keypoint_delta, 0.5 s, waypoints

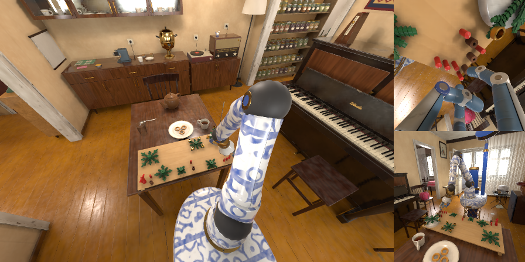R 200 682 448, 38 91 19, 81 -42 41, 36, tips 0 29 102, 21 12 147, -22 13 146. Base. Head -18 47. Camera 778, 0 73 68, 100 0 0

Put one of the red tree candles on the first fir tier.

R501539499505497501498501498t500500500i500500500m500499499 B500500500
